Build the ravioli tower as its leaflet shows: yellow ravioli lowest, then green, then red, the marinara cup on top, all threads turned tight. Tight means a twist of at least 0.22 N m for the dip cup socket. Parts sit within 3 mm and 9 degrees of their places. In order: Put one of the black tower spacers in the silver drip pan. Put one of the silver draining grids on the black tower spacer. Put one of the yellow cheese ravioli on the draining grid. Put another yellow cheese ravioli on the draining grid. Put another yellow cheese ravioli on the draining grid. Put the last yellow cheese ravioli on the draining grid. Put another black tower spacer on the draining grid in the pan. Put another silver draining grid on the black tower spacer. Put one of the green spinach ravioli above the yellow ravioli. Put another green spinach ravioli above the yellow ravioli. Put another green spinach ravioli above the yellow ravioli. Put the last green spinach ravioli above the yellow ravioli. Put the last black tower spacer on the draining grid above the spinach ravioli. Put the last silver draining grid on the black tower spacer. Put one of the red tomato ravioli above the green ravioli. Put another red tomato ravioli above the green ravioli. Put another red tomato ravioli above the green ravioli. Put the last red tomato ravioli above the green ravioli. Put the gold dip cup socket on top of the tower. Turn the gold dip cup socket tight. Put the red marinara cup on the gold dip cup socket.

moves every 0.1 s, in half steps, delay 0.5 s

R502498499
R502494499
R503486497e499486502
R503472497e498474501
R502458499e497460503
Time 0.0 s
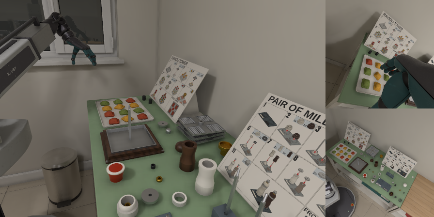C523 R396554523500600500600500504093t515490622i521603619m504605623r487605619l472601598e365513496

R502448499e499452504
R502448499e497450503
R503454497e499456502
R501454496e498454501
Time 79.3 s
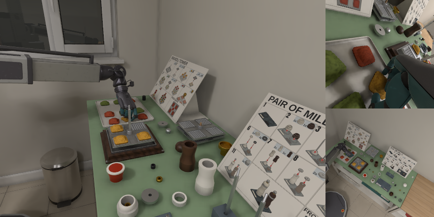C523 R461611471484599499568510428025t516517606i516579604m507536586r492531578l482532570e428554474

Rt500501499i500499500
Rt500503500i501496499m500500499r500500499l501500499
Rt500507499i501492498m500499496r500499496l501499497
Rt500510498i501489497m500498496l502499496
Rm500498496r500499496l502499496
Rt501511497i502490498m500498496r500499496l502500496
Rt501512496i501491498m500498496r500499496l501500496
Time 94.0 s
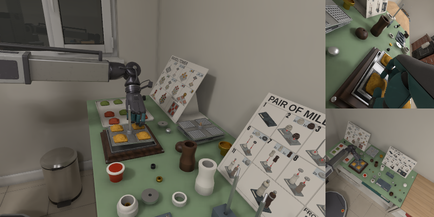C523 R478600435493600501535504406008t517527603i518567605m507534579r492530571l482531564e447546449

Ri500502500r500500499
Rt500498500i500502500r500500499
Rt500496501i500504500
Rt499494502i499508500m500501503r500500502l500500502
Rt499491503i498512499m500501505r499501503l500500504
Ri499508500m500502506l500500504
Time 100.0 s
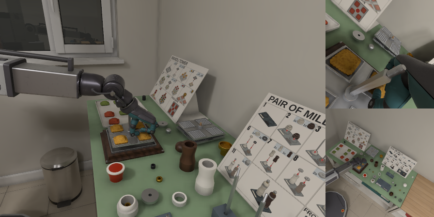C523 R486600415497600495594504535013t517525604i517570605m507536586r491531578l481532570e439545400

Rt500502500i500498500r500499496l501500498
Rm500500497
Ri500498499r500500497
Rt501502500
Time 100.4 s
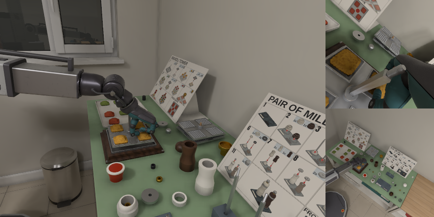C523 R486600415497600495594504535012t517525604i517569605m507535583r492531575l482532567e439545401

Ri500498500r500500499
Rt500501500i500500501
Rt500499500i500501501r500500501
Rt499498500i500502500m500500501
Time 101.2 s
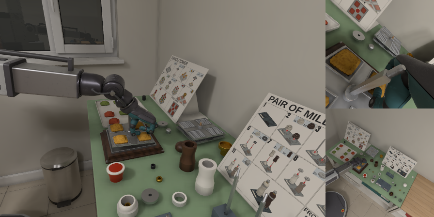C523 R486600414497600495594504535008t517528603i518567605m507534578r492530571l483531564e439545400

Rt500492503i499510500m500501503r500501503l500500504
Ri499506500m500502506l500501505
Rt500497501r499501503l500501505
Rm499501504r499501502l500501502
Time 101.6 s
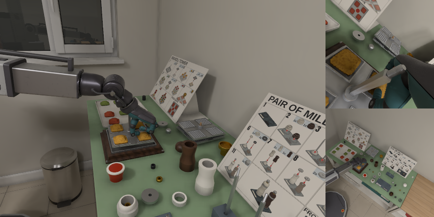C523 R486600415497600495594504535011t516525603i518569605m507534579r492530572l483531564e439545400

R501498498l500501502
R501492498r500500501l500501502
R500484500
R500474500
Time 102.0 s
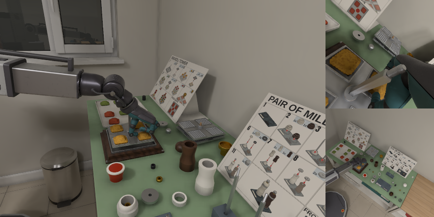C523 R486600415497600495594504535024t516518606i516579605m507535582r492531575l482531567e439545400

R501468498
R502472499
R502480499
R501490498
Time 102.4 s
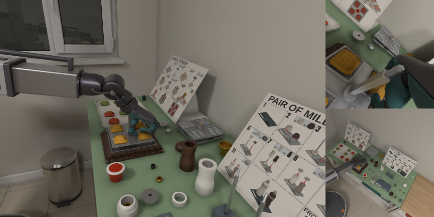C523 R486599414497600495594504535025t516517607i516579605m506536586r491532578l482532570e438545400

hold
hold
hold
Rt500499501i500501502
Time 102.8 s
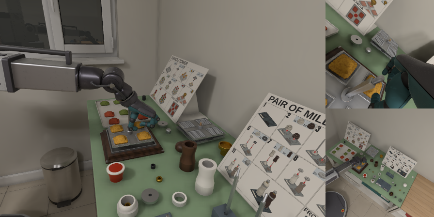C523 R486593415497600495594504535025t516517607i516579605m506536586r491531579l482532570e438540401

Rt501495506i499507508
Rt502487512i499516513
Rt500479513i499519511
Rt497479509i501514506
Rt499487504
Rt501493501i501505500
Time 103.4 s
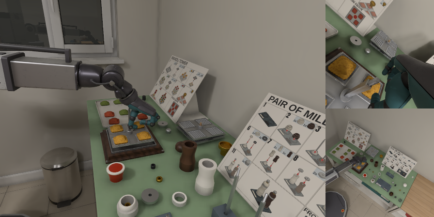C523 R486592415497600495594504535025t516517607i516579605m506536586r491531579l482532570e438539400

Rt501497500i500503499
Rt499498500
R502492499t498505500i500498501
R502478499t498509500i499494502
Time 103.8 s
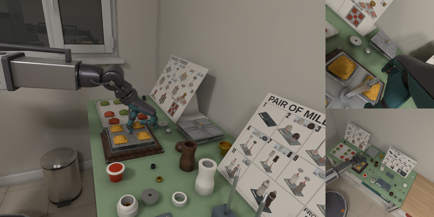C523 R486592415497600495594504535055t517497621i515599619m506536586r491531579l482532570e438539400

R500456500502500501500t499512500i499491503
R497430503t500511500i500491502
R495410511503496503500t500511500i500491502
R491402524505494504500t500511500i500491502
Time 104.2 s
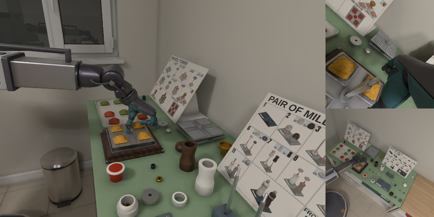C523 R486592415497600495594504535064t517490622i516603618m506536586r491531579l482532570e438539400

R485416544507492504500t500509500i500493501
R479448565511492505500t500507500i500492501
R473478584510490507500t500505500i500491501
R468504601510490507500t500504500
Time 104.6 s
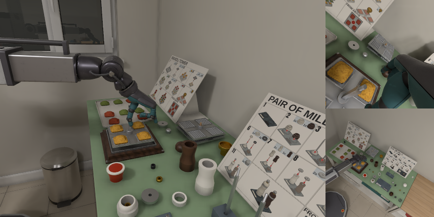C523 R486582415497600496594504535048t515502622i515595621m506536586r491531579l482532570e438531401

R468520611513490506500t500504500i500494500
R468530609513490506500t500505500i500494500
R470534610511490505500t500497500i500503500r500500499
R470534610511490505500t500505499i500496500m501499497r500499496l501499497
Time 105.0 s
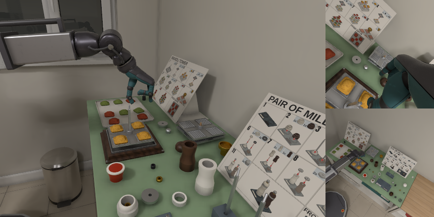C523 R482565425494600501591505540032t515513622i515585623m506536586r491531579l482532570e437516406

R471534608511490505500t500497500i499498500m500500501r500500499l500500501
R470536610511490505500t500502500l500500501
R472536611511492505500t500502500m500501502
R471536612511492505500
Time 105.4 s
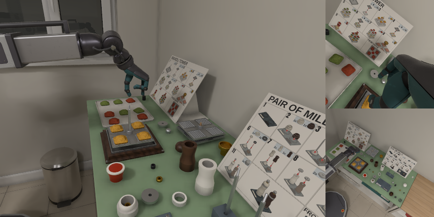C523 R475568449489599508588506547022t515519622i516576623m506536586r491531579l482532570e434519421

R470534610511492505500
R470536610511492505500
R472534604509494505500
R478528591506496502500
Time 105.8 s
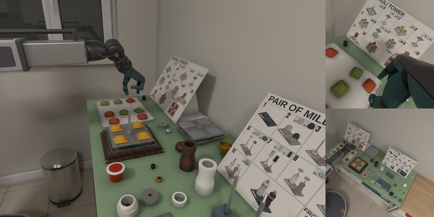C523 R468576473484598514584505554021t515518622i515574623m506536586r491531578l482532570e432526438

R481524574504496501500
R488514547504498501500
R495508524
hold
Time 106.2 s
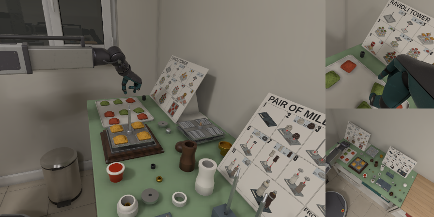C523 R461584499479596520580505560018t515521622i515574623m506536587r491532578l481532570e430534457

R500500500
hold
hold
B503498500
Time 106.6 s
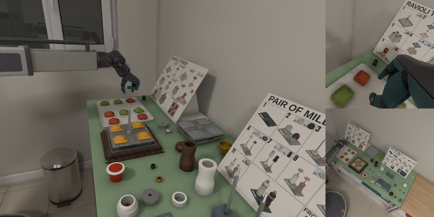C523 R456589515477595522578504562018t515522622i515574623m506536587r491532578l481532570e428539470

B512492500
B525485500
B537478499
B545472499
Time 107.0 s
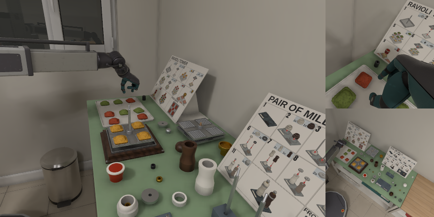C523 R456589516478595522578504562018t515522622i515574623m506536587r491532578l481532570e428540471

B547471499
B546471499
B541474499
B533479499
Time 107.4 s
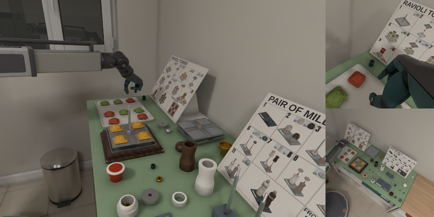C523 R464589512478595522578504562018t515522622i515574623m506536587r491532578l481532570e434540467

B522487500
B510495500
hold
hold
